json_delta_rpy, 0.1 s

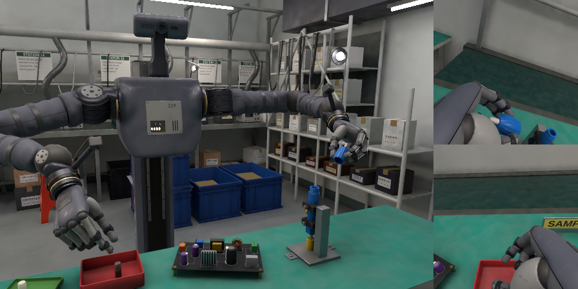R 546 -222 83, 18 59 -79, 96 -28 0, 15, tips 15 26 125, 15 68 125, 7 43 74, -10 41 65, -22 39 60. L 570 350 218, 32 -75 -58, -92 -39 0, 21, tips 15 -28 124, 24 -64 125, 5 -64 125, -10 -43 56, -22 -42 51. Base. Camera 1148 -252 381, -90 39 -18, 40 92 0

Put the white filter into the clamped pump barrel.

{"right": {"position": {"x": -1.4, "y": -19.6, "z": 0.1}, "rotation": {"roll": 1.4, "pitch": -0.6, "yaw": -2.5}, "grip": 0.19}, "left": {"grip": 0.06}}
